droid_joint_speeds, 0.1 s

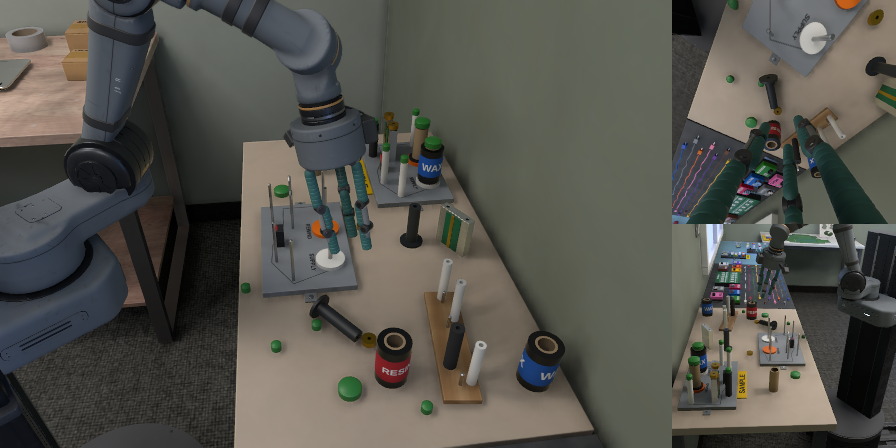R joints -12 57 13 108 -28 56 -6, 448 -267 188, 3 -26 -96, 72 67 -16, 43. Torso joints 710. Base. Camera 11 -723 718, 52 58 -62, 75 -66 0

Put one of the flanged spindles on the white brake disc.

[-0.26, 0.52, 0.39, 0.48, -0.37, -1.31, 1.13, 0.66, 0.000, 0.000, 0.000, 0.00]
